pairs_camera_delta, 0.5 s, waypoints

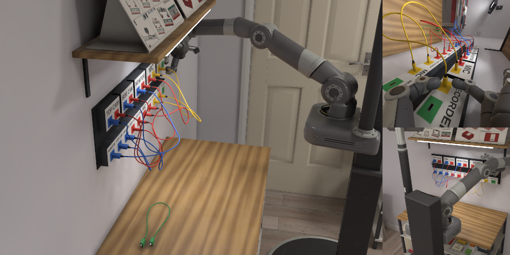R -110 -270 2031, -37 74 -56, -10 -63 -77, 22, tips 0 -24 158, 30 124 157, 0 22 160, -30 124 157. Base. Camera 1852, 1 -91 -42

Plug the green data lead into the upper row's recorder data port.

position x=+103 y=-22 z=+34 rotation rx=-0.1 ry=-0.1 rz=+0.0 grip=-1 thumb thumb_x=+0 thumb_y=+0 thumb_z=+0 index index_x=+0 index_y=+0 index_z=+0 middle middle_x=+0 middle_y=+0 middle_z=+0 ring ring_x=+0 ring_y=-1 ring_z=+0 | base forward=+0 left=+0 turn_left=+0.0
